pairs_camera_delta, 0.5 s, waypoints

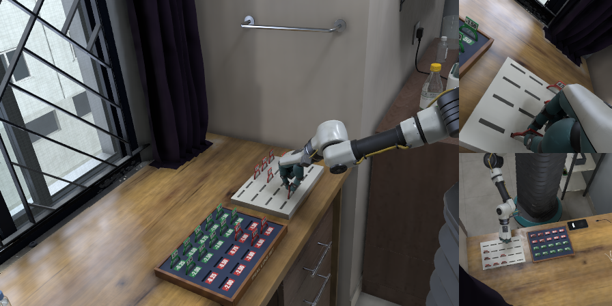R 178 97 1264, 3 84 54, -79 -31 52, 0, tips 15 38 124, 16 54 126, 6 44 74, -10 40 66, -21 39 59. Base. Camera 1531, -9 -86 -50

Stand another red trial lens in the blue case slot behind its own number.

position x=-4 y=-35 z=-20 rotation rx=-0.6 ry=+0.1 rz=+0.0 thumb thumb_x=+0 thumb_y=+6 thumb_z=-3 index index_x=+0 index_y=-7 index_z=-3 middle middle_x=+0 middle_y=+0 middle_z=-5 ring ring_x=+0 ring_y=+0 ring_z=-5 little little_x=+0 little_y=+1 little_z=-5 | base forward=+0 left=+0 turn_left=+0.0
